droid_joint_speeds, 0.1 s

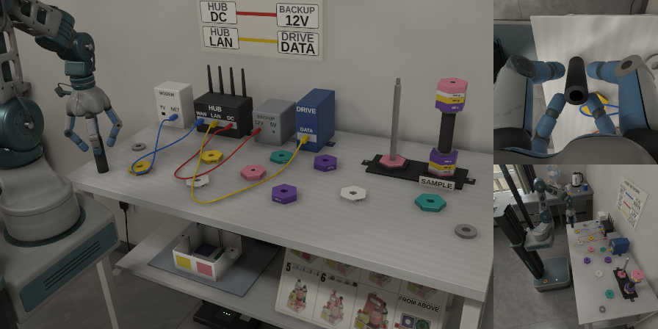R joints -64 54 -1 135 0 46 54, 392 194 885, -1 0 -100, 72 -70 0, 46, tips 0 -32 158, 33 0 158, 0 33 157, -33 0 157. Torso joints 546. Base. Camera -444 -808 1442, 75 48 -47, 50 -86 -7

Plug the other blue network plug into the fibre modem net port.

[0.00, 0.00, 0.00, 0.00, 0.00, 0.00, 0.00, 0.83, 0.000, -0.029, 0.001, 0.028, 0.000, -0.004, 0.000, 0.026, 0.000, -0.026, 0.000, 0.000, 0.000, 0.000, 0.000, 0.00]
